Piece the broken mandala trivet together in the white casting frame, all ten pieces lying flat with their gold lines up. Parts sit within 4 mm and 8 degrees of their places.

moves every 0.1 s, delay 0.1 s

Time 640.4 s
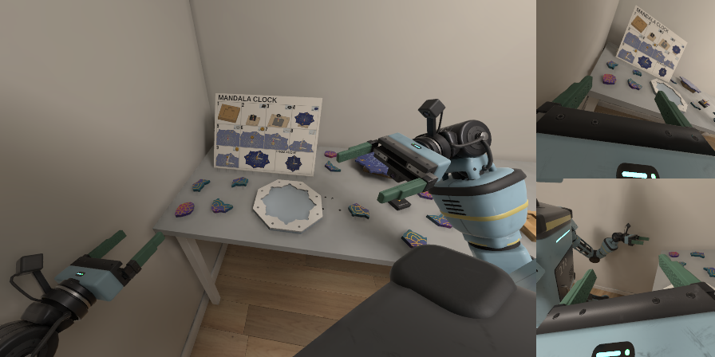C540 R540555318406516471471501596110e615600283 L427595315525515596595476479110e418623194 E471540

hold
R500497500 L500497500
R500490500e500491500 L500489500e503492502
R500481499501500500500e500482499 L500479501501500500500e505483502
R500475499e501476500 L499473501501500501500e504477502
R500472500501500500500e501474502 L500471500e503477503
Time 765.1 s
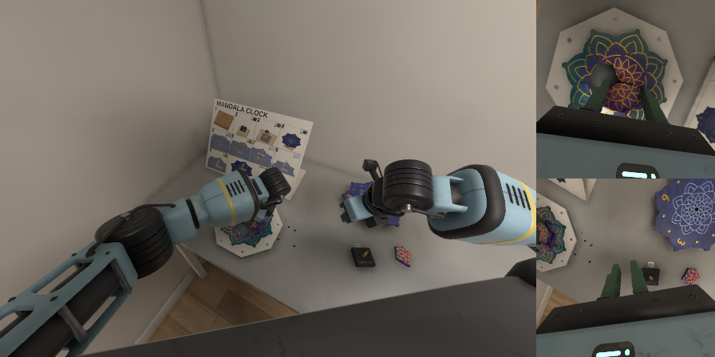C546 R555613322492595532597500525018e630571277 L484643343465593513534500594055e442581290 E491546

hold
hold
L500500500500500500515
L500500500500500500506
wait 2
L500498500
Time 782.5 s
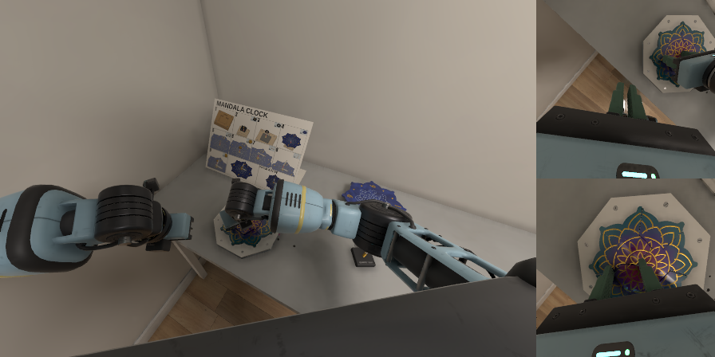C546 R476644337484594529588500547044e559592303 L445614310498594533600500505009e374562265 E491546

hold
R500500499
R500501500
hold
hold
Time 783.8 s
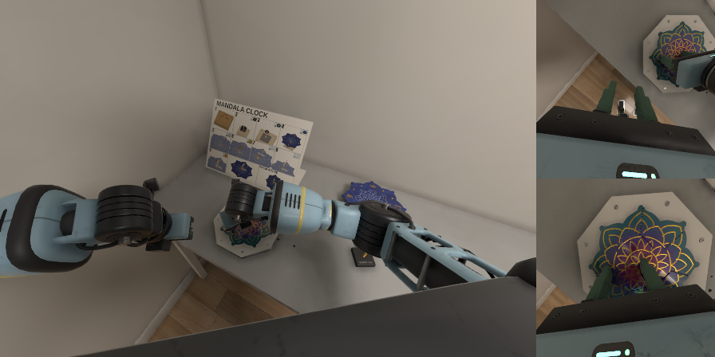C546 R476645337484594529588500547050e559592303 L445614310498594533600500505040e374562265 E491546

L500500500500500500538
hold
hold
hold
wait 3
R500496500
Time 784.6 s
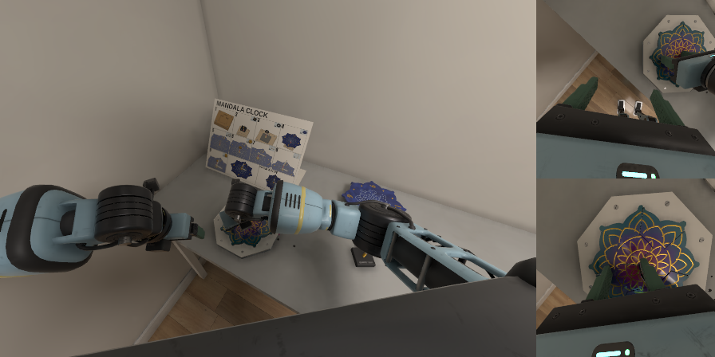C546 R476645337484594529588500547050e559592303 L445614310498594533600500505092e374562265 E491546

R501487499
R505476496500499500500
R513467492500496500500
R520463487500493500540
R525463484501491501540
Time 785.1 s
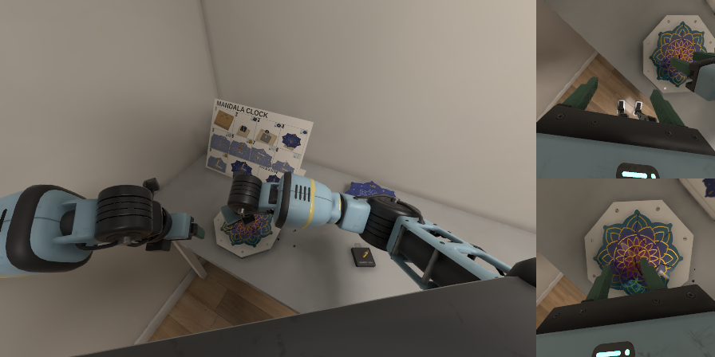C546 R480633334483594529586500551050e563589305 L445614310498594533600500505092e374562265 E491546

R526466483501492501540
R523472484501494500500
R519477486501495500500
R515484490
R510490494
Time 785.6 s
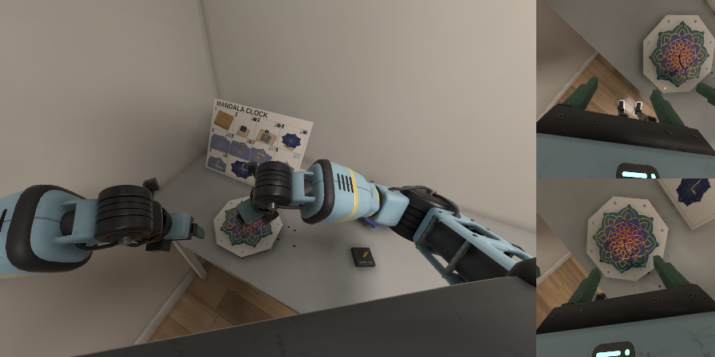C546 R492618326478593529580500561092e577584306 L445614310498594533600500505092e374562265 E491546

hold
R500499499
hold
hold
hold
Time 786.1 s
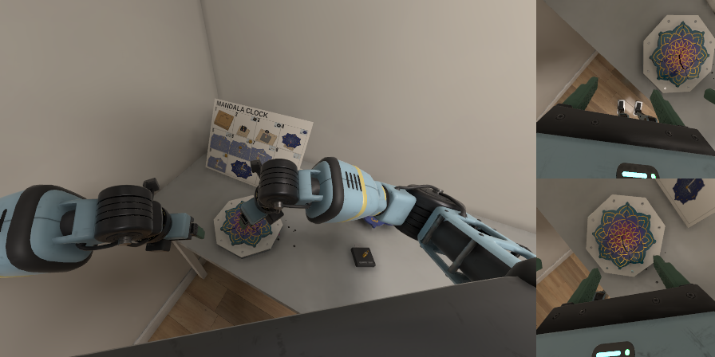C546 R493616325478593529580500561092e580583306 L445614310498594533600500505092e374562265 E491546

hold
hold
hold
hold
hold
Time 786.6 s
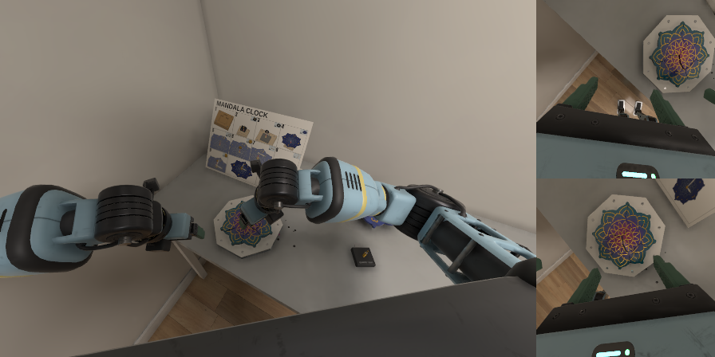C546 R493616325478593528580500561092e580583306 L445614310498594533600500505092e374562265 E491546

hold
hold
hold
hold
hold
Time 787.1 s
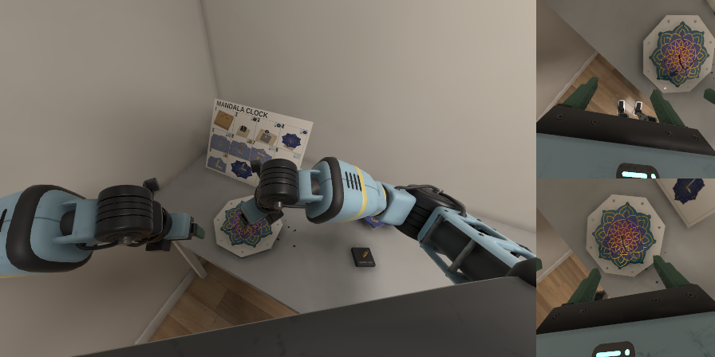C546 R493616325478593528580500561092e579583306 L445614310498594533600500505092e374562265 E491546

done
